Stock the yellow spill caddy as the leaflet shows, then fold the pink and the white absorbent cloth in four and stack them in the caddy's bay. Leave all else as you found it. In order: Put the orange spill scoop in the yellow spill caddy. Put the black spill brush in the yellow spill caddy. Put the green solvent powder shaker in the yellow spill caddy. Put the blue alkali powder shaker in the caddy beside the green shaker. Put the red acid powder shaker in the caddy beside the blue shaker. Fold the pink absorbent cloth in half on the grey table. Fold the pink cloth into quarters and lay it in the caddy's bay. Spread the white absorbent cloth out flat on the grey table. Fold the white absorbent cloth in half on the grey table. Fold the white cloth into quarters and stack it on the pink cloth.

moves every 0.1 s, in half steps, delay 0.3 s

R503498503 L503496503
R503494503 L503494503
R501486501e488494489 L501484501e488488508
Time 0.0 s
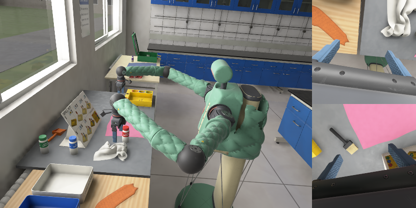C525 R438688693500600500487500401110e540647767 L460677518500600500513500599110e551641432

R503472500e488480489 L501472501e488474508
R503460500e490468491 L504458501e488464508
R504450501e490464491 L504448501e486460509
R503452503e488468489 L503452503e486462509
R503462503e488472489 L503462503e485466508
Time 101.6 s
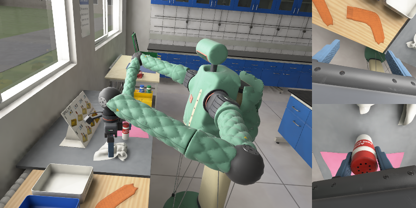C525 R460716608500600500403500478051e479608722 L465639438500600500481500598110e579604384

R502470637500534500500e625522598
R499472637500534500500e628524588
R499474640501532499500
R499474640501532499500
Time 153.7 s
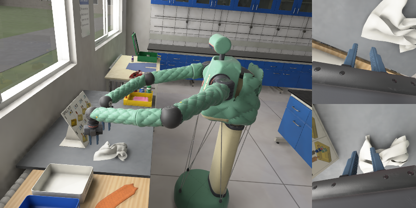C525 R428715590500600500600500499030e498645696 L417715545500600501598500521034e534629500

R513580501 L502578504497500500500
R511566500e519538458 L503564503
R510546501 L504548501
R507532501 L504534501
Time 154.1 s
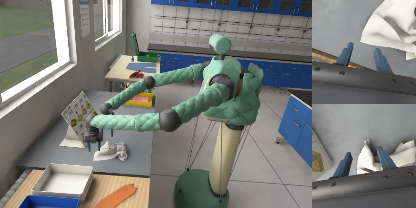C525 R429731590501600500600499499060e501655694 L417731545500600500598500521050e531636503

R504530504 L503528503
R503528503 L501524501
R503516503 L501516501
hold
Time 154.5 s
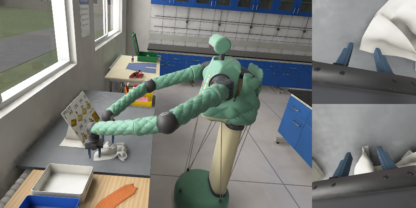C525 R430741589500600500600500499060e502659692 L417741545500600500598500521050e530641505

hold
R501500501500500500460 L501502501500500500460
R501500501500500500460 L501502501500500500460
R501500501500500500460 L501502501500500500460
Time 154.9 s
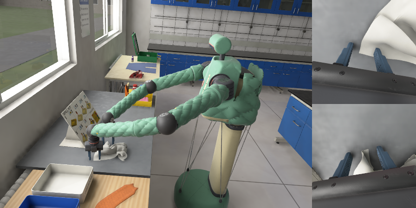C525 R430744590500600500600500499060e503661691 L417744545500600500598500521050e529642506

R501500501500500500460 L501502501499500501460
R500498503500500500505 L501496501500500500500
hold
hold
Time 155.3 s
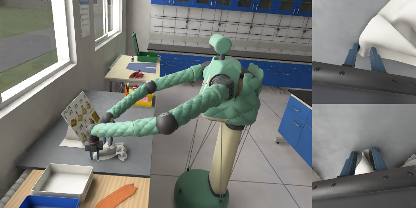C525 R431744590500600500600500499016e503661692 L417744545501600500598499521011e529642506

hold
hold
hold
hold
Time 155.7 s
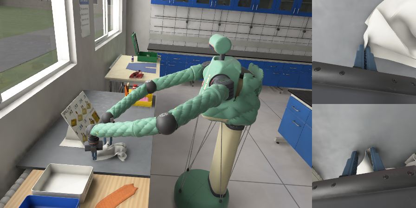C525 R430744590500600500600500498031e503660691 L417744545501600500598499521003e529642506

hold
R504496501
hold
hold
R503494503
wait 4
R503494503
R504494504
hold
hold
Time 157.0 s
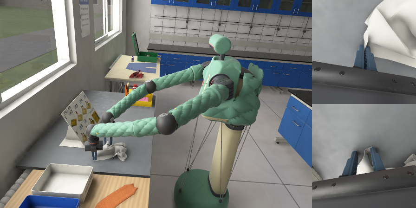C525 R430743590500600500600500499031e502660692 L417744545501600500598499521003e529642506

hold
R501496501500500500469
hold
hold
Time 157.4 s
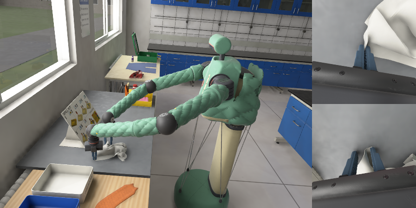C525 R431743590500600500600500499031e502660692 L417744545501600500598499521003e529642506

hold
hold
hold
hold
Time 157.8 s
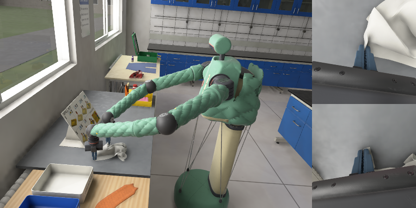C525 R430743590500600500600500498002e502660692 L417744545501600500598499521003e529642506

hold
R504466501 L503468503
R504434504 L506434503
R506402508 L510400501e501468493
R512392516499500499500 L520388499e507464487
R517382523493500496500e486456530 L528380499507506495500e512464481
R521388533487502491500e486466544 L537384496512510490500e513470482
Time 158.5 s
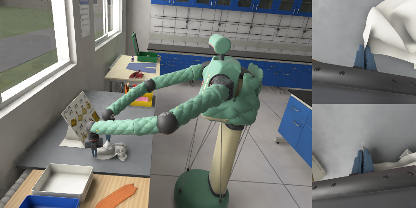C525 R431730590500600500600500498002e500655696 L418730545501600500598499521003e532637503

R524388536484502488500e489474550 L541384494516510488500e516472482
R524390539485500486500e494478548 L547390497515510489500e518476481
R531394540487500488500e493480546 L551394498514510491500e521476484
R542396544488502489500e497482554 L558394502512510490500e523478481
